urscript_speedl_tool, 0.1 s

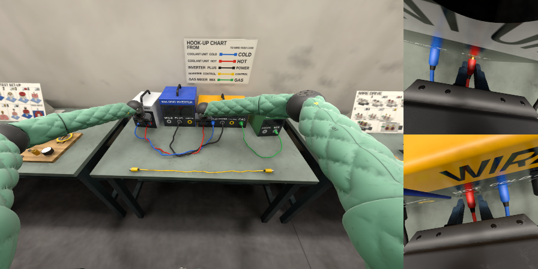R 14 615 839, 1 86 51, 100 0 -3, 32. L -396 615 825, 5 91 41, 99 0 -13, 16. Base. Head 3 40. Camera 1472, 0 65 76, 100 0 0

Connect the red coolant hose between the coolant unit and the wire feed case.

speedl(in_tool([0.000, 0.000, 0.000, 0.00, 0.00, 0.00]), a=5) # right
rq_move(182) # right
speedl(in_tool([0.004, 0.004, 0.007, 0.00, 0.00, 0.00]), a=5) # left
rq_move(255) # left
set_base([0.000, 0.000, 0.00])
set_head([0.00, 0.00])
